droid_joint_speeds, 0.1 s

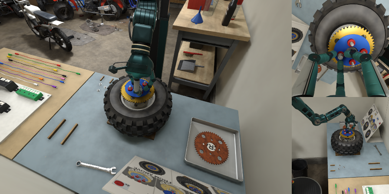R joints -10 29 83 -7 -72 -169, 594 78 218, 0 1 -100, -100 2 0, 23, tips 0 -20 153, 17 10 152, -17 10 152. Torso joints 835. Base. Camera 954 175 615, -63 -13 -77, -22 98 1

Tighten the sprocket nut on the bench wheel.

[-0.01, 0.00, 0.00, -0.06, -0.01, 0.10, 0.90, 0.000, 0.000, 0.000, 0.000, 0.000, 0.000, 0.000, 0.000, 0.000, 0.000, 0.000, 0.000, 0.00]
